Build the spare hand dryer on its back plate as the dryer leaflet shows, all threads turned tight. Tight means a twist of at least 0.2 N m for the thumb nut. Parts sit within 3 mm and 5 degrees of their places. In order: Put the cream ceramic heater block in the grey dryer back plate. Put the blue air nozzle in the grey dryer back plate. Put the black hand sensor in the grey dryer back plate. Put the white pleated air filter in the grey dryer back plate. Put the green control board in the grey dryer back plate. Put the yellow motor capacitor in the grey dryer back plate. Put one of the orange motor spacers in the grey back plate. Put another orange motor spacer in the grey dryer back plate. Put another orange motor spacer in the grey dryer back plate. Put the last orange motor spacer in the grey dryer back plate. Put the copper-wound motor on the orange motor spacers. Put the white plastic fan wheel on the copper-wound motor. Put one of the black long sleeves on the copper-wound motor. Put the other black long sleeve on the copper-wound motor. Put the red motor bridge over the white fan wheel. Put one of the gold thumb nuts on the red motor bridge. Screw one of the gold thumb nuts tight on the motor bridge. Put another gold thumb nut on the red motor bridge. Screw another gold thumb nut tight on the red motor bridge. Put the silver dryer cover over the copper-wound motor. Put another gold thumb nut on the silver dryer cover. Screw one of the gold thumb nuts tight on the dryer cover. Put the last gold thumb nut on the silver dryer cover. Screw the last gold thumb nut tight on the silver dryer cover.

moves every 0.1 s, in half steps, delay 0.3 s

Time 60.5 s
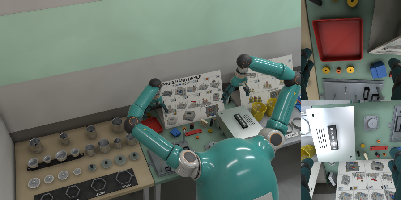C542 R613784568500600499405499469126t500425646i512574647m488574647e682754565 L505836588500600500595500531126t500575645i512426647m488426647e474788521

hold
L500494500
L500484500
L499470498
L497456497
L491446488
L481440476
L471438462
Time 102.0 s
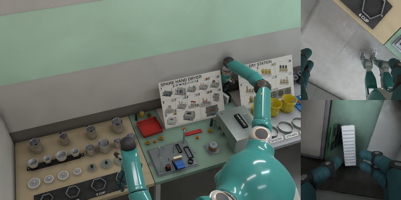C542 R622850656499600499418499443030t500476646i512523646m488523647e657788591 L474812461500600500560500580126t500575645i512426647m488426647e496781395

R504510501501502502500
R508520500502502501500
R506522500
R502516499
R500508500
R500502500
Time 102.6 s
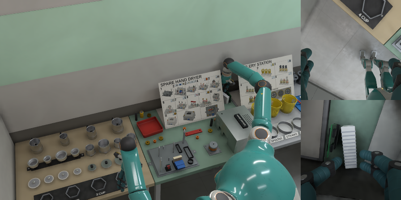C542 R623852656499600499417499444030t500476646i512523646m488523647e658789590 L474812461500600500560500580126t500575645i512426647m488426647e496782395

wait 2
Rt500504500i500496500m500495500
Rt500505500m500494500
Rt500505500i500496500m500494500
Rt500505500i500496500m500494500
Rt500505500i500496500m500494500
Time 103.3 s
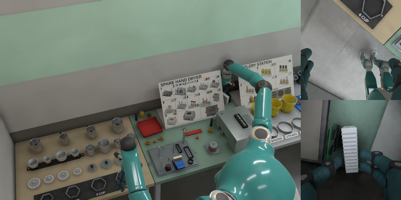C542 R623855656499600500417499444028t500477646i512522646m488522647e659789590 L474812461500600500560500580126t500575645i512426647m488426647e496782395

Rt500500499i500495500m500499499
Rt500504498i500498499m500496498
Rt500510496i500495498m500492497
Rt500515495i500493497m500489496
Rt500514495i500491497
Rm500489496
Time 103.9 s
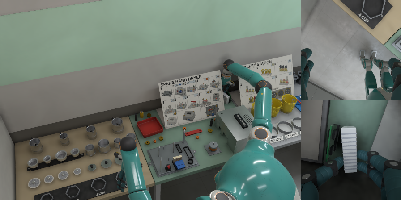C542 R623855656499600500417499444019t500480646i512517647m488517647e659789590 L474812461500600500560500580126t500575645i512426647m488426647e496782395

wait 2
R500492500
R500484500500504500500
R502484499500516500500
R504490499500526500500
R503492497500534500500
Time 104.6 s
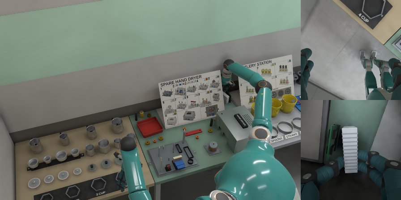C542 R623853656499600500417499444017t500483645i512517646m488516647e659789590 L474812461500600500560500580126t500575645i512426647m488426647e496782395

R505490495500538500500
R504490493500538500500
R504492491498536501500
R505492486498538501500
R506494484500538500500
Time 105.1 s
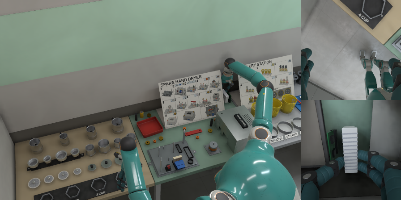C542 R624850655499600501405499470017t500483645i512517646m488516647e661789590 L474812461500600500560500580126t500575645i512426647m488426647e496782395

R506494482499538498500
R507494480499538498500
R506494478500538500500
R510492475500538500500
R513490470498538501500
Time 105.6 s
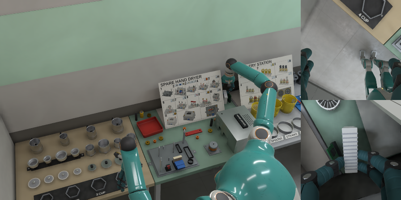C542 R625849651499600501400499506017t500483645i512517646m488516647e665788588 L474812461500600500560500580126t500575645i512426647m488426647e496782395

R514490467498536501500
R518486466499534498500
R522482465499530498500
R523478463498524499500
R523474461498516501500e535514482
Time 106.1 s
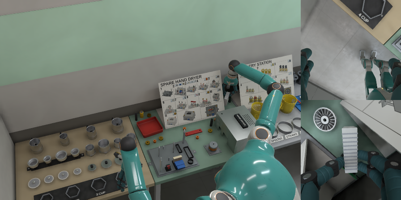C542 R628846643499600501408499540017t500483645i512517646m488516647e674788584 L474812461500600500560500580126t500575645i512426647m488426647e496782395

R509466456498508501500e529512484
R490464449
R464472441499498498500
R439478436499494498500
R421484436498490499500
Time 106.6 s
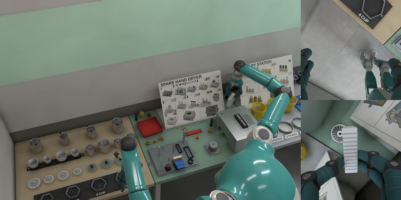C542 R632840633500600501416499555017t500483645i512517646m488516647e683790579 L474812461500600500560500580126t500575645i512426647m488426647e496781395

R411490445498490501500
R402494458500486500500
R398496465501478502500
R404498451499470502500
R416502433501466502500
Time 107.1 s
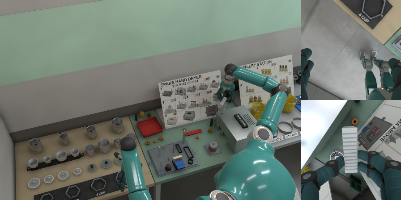C542 R612834615501600500413500549017t500483645i512517646m488516647e679788581 L474812461500600500560500580126t500575645i512426647m488426647e496781395

R433504419501464502500
R447506409501464502500
R456508404501464502500e468484504
R459508401498464501500e464480504
R459508399498466501500
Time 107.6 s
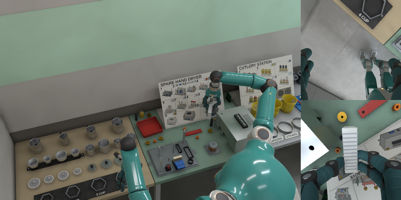C542 R591834601500600501403499524017t500483645i512517646m488516647e664784587 L474812461500600500560500580126t500575645i512426647m488426647e496781395

R455512402500470500500i500490496
R450514406498472501500
R447516409498476501500
R439518413499480502500e410482497
R432522417499482502500e400480490
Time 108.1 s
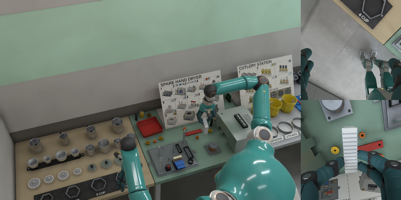C542 R577837571499600501401499488017t500483645i512517646m488516647e651779589 L474812461500600500560500580126t500575645i512426647m488426647e496782395

R427524422498486501500
R428524430498490501500
R438520448
R456514466501498502500
R479506483
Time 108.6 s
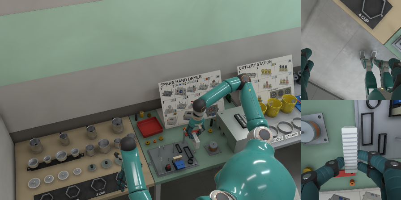C542 R559843548499600500404499472017t500483645i512517646m488516647e625775587 L474812461500600500560500580126t500575645i512426647m488426647e496781395

R495502495
hold
hold
R500500500
R500504500500498500500
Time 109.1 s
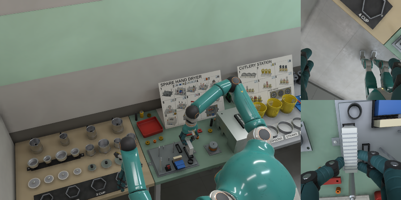C542 R551845541498600500405498470017t500483645i512517646m488516647e612775584 L474812461500600500560500580126t500575645i512426647m488426647e496781395

R500508500499496498500
R499510498
R499512498
R500512500500498500500
R500512500e498500499
R500512500e498500499
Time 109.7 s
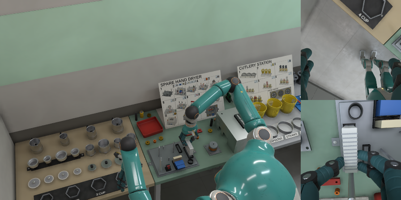C542 R551847541499600500405499468017t500483645i512517646m488516647e611776584 L474812461500600500560500580126t500575645i512426647m488426647e496781395

R500510500e498500499
R500510500
R500510500
R500512500
hold
